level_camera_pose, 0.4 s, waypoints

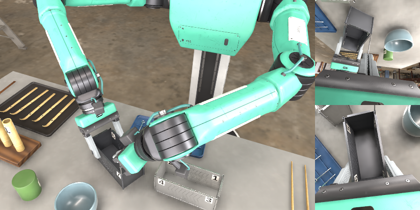R -136 591 510, 32 88 -35, -76 1 -66, 78. L -86 498 399, -56 74 37, -54 1 -84, 2. Camera 646, 1 64 77, 100 -1 0
R466648378532588465424501434078 L479625350444574537446501416002

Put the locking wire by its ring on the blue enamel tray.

R466648377532588465424501434072 L482617357459584536435501424000
